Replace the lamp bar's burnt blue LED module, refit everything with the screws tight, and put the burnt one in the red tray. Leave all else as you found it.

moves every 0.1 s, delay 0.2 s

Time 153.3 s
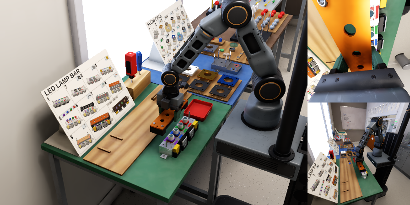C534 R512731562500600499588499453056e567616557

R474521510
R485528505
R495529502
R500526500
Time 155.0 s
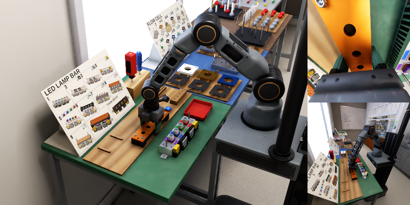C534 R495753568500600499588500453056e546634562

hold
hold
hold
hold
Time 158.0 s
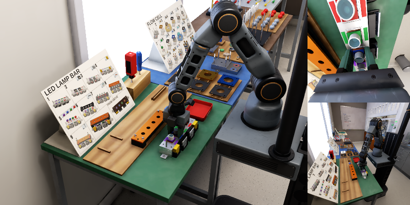C534 R520747553500600499588500453033e560621553

hold
hold
hold
hold
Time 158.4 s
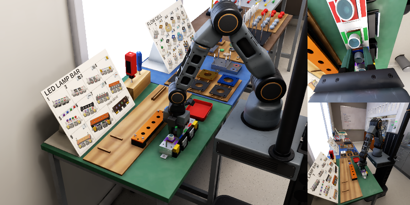C534 R521747553500600499588500453025e560621553

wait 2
R500485500
R501472502
R505470508
R509477516
R515487528
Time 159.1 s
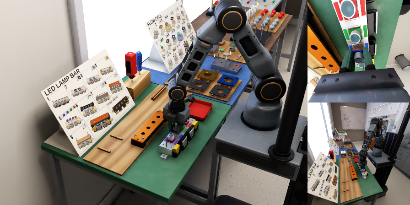C534 R521741553500600499588500453025e565617553

R521496538
R523500544
R524500545
R525500545
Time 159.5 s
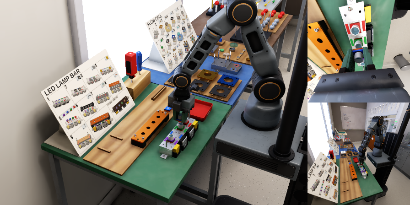C534 R526734564500600499588500453025e573613558

R524500545
R523500545
R524501545501500499500
R524503545
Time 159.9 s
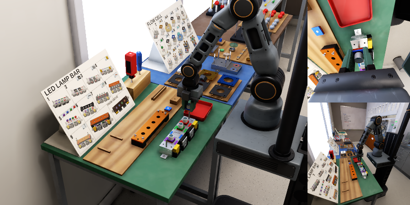C534 R536734583500600499588500453025e578612565

R522506542
R516516531
R509526518
R503529508
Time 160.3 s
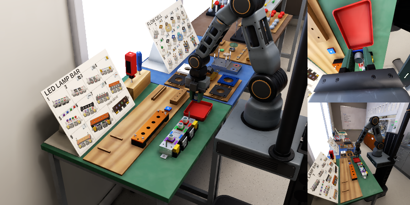C534 R546735602500600499588499453025e581613574

R501524503501500500500
R501514500
hold
hold
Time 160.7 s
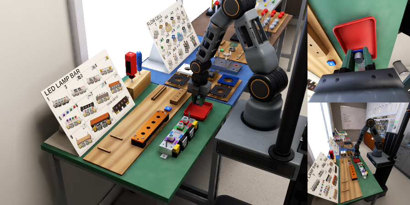C534 R548746607501600500588499453025e575619582

hold
R500506500
R500512500
R500514500
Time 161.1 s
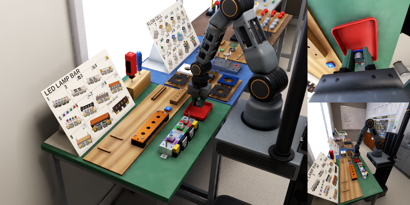C534 R548748607500600500588500453025e574619583

R500513501
R500512500500500501500
R500510500
R500506500
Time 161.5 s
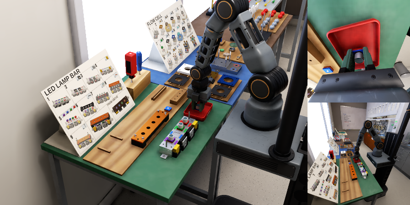C534 R548754607500600500588500453025e570623586

R500502500500500500513
hold
hold
hold
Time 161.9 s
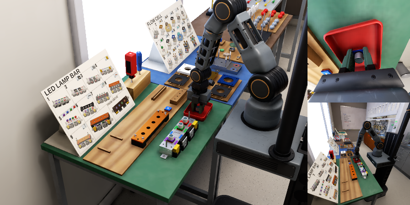C534 R548756607500600500588500453025e569625588

hold
hold
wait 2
R500496500
R500492499500500500462
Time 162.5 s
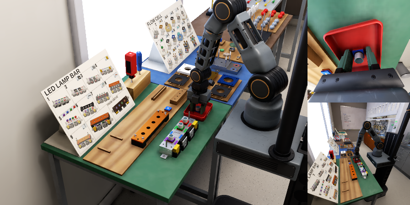C534 R548756607500600500588500453038e569625588

R500493499
hold
hold
hold
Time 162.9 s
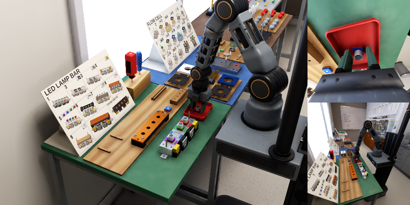C534 R548753607500600500588500453038e570623587

hold
hold
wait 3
R500491500
R498483500
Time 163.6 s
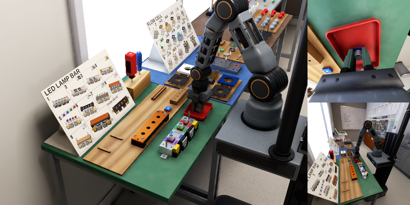C534 R548753607500600500588500453020e570623587

R489480501
R477482501
R460489502
R449496503
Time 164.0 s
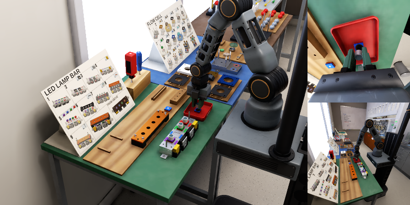C534 R547748607500600500588500453020e573620583

R443500503
R445501503500499500500
R457504502
R471507501
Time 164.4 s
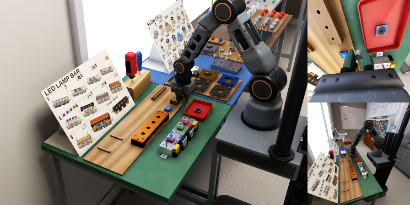C534 R527745608500600500588500453020e565623581

R486506501
hold
hold
hold
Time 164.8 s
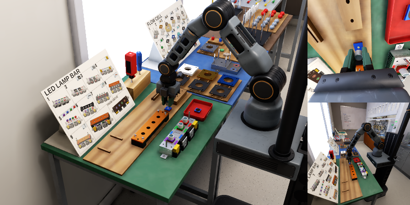C534 R513747608501600500589499454020e558629581

R501506500500501500500
R501513501
R501513501
R500508500
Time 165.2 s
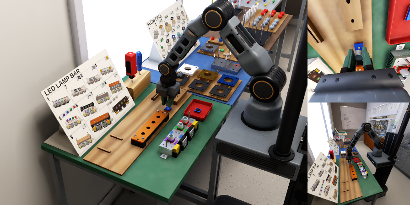C534 R513748608500600500588500453020e558629582

R500504500
R500502500
hold
hold
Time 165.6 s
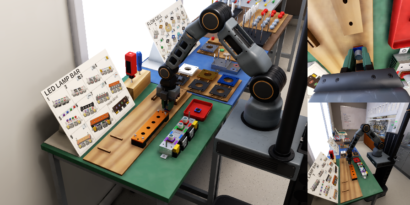C534 R514752608500600500588500453020e556632583

R500498500
R500497500
R501498500
hold
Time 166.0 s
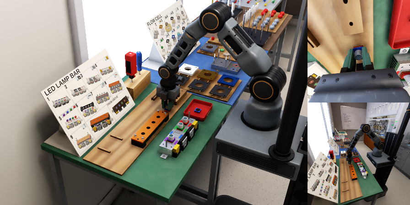C534 R514752608500600500588500453020e556632583

R501501500
R501502500500500500518
hold
R500501500
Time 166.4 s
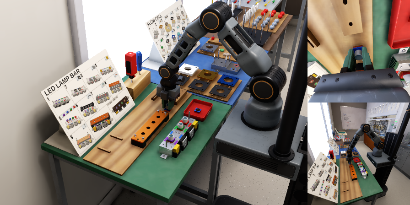C534 R514752608500600500588500453020e556631583

hold
hold
hold
hold
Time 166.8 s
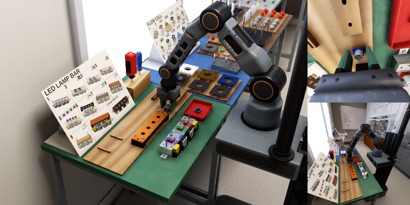C534 R514752608500600500588500453038e556632583

R500504500
R499508501500500500462
R499507501
hold
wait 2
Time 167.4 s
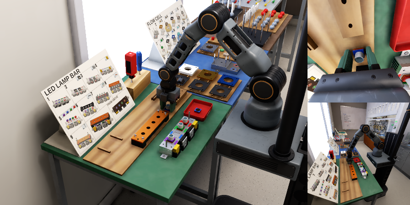C534 R514755608500600500588500453038e555633584

hold
hold
hold
R500489500
R500477500
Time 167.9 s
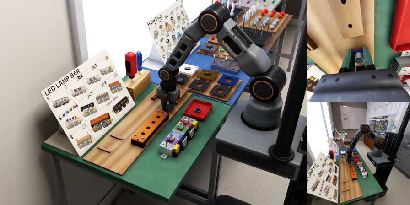C534 R514755608500600500588500453025e555633584

R501470500
R501469499
R501469495
R501471487
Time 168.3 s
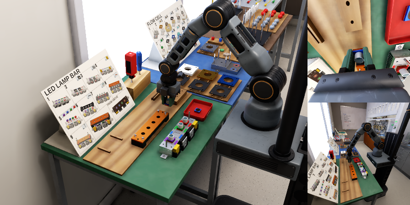C534 R514745608500600500588500453025e559629581

R503481473
R504490461
R505497453
R505499451
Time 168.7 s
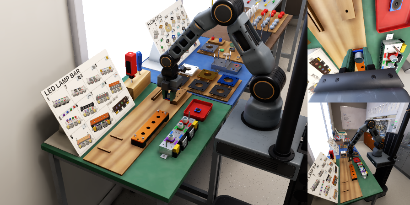C534 R515735600500600500588500453025e565621575

R505500449
R505500449
R505500449
R505501450
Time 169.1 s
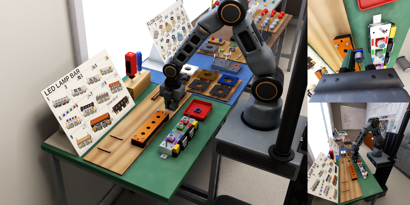C534 R517734579500600500588500453025e567617565

R505505453499500500500
R504509459
R502515472
R501519487
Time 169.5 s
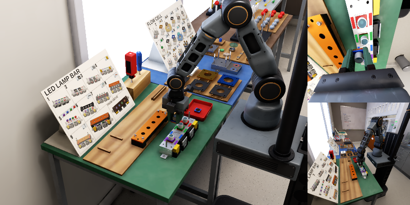C534 R520736559500600500588500453025e569615556

R500514496
hold
hold
hold
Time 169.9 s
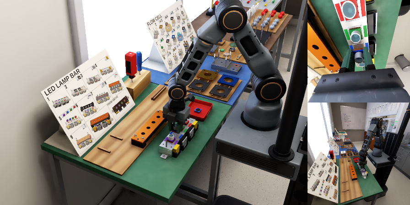C534 R520742553501600500588499453025e564618553

hold
hold
R500506500
R500513499
R500513499
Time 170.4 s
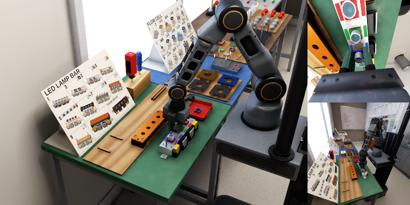C534 R520742553500600500588500453025e564618553

R500509499
hold
R500502500500500501510
R500501500500500500508
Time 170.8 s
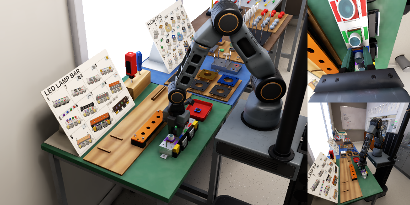C534 R520746553500600500588500453025e560621553

hold
hold
hold
hold
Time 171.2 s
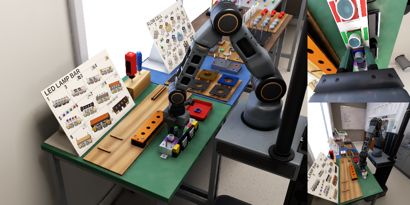C534 R520747553500600500588500453035e560621553

hold
hold
R500488500
R499476501
R492477506
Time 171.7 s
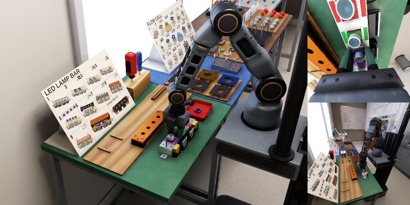C534 R520746553500600500588500453033e560621553

R482486512500500500540
R468494520500500500540
R460498526500500500540
R457501528500500500540
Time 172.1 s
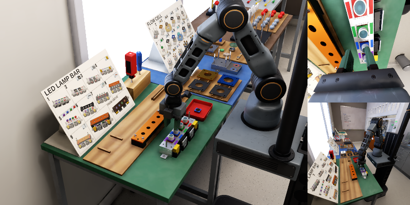C534 R515738556500600500588500453033e565617554

R458503527500500500535
R469509520
R483515511
R494512504
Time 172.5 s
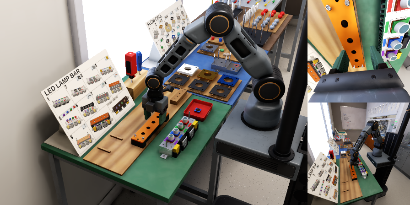C534 R497739567500600499588499453063e556624559

R498504501
hold
hold
hold
hold
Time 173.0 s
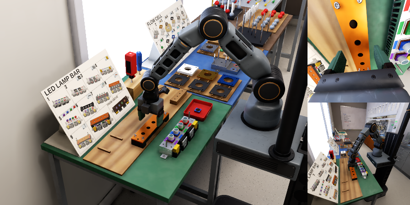C534 R495743569500600500588500453075e551629561

R500512499
R499524498
R499528498
R500523499
R501513500
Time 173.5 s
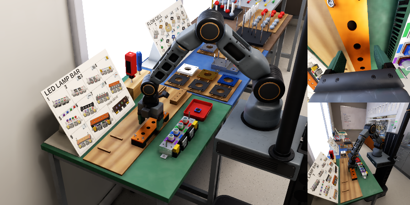C534 R494749568500600500588499453075e548631561

hold
hold
R500500500500500500460
R500500500500500500460
R500500500500500500460
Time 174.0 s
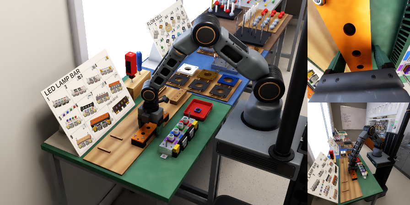C534 R495754568500600500588500453075e545635561

hold
R500500501500500500460
R500500501500500500460
R500500500500500500490
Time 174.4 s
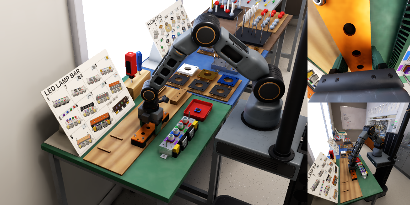C534 R495754568500600500588500453056e545635561

R500500500500500500490
R500500500500500500490
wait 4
R500487500
R500474500
R500464500
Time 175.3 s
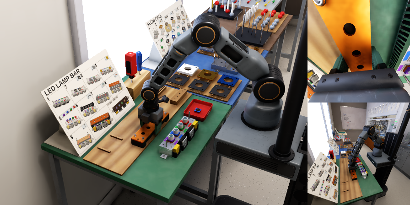C534 R495754568500600500588500453056e545635561

R501462500
R506463498
R514468494
R529479488
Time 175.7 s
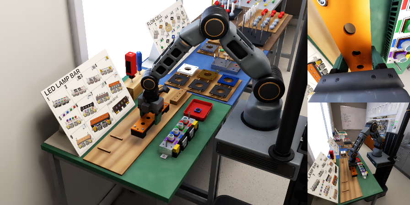C534 R495739568500600500588500453056e552628560

R543490484
R550497481
R549499481
R537504486
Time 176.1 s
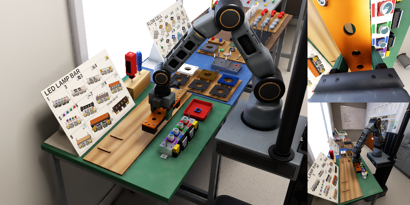C534 R509732563500600500588500453056e563618558

R523508491
R510506496
R503502499
hold
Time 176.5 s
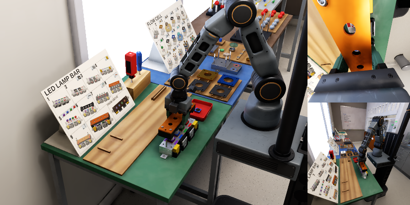C534 R522734558500600500588500453056e572614555

hold
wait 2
R500503499
R501507499
R501510499
